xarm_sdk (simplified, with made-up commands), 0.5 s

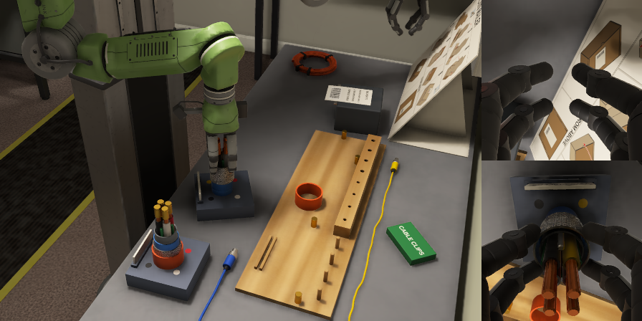R 237 -116 914, 0 0 -100, -65 76 0, 34, tips 18 -25 147, 18 25 147, -18 25 147, -18 -25 146. L 354 574 978, 0 0 -100, 82 58 0, 15, tips 18 16 147, 18 -15 147, -18 -15 147, -18 15 147. Base. Camera 794 -866 1626, -45 66 -61, 83 56 0
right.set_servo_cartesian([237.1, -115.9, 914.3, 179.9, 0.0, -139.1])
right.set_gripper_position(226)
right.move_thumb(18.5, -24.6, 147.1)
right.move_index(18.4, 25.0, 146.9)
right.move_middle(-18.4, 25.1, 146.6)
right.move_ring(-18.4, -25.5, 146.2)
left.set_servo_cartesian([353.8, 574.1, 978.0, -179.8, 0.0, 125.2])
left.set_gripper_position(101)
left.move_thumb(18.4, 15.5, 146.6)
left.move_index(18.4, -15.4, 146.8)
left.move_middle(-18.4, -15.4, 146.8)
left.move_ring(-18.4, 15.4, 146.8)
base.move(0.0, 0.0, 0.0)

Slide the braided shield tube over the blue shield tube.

right.set_servo_cartesian([236.9, -115.7, 882.7, 179.9, 0.1, -139.0])
right.set_gripper_position(126)
right.move_thumb(18.0, -18.2, 145.6)
right.move_index(19.4, 17.3, 144.9)
right.move_middle(-17.4, 16.5, 144.2)
right.move_ring(-17.4, -19.2, 144.4)
left.set_servo_cartesian([353.9, 574.1, 978.0, -179.8, 0.0, 125.2])
left.set_gripper_position(103)
left.move_thumb(18.4, 16.2, 145.9)
left.move_index(18.4, -15.7, 146.9)
left.move_middle(-18.4, -15.7, 146.9)
left.move_ring(-18.4, 15.7, 146.9)
base.move(-0.1, -0.1, 0.0)
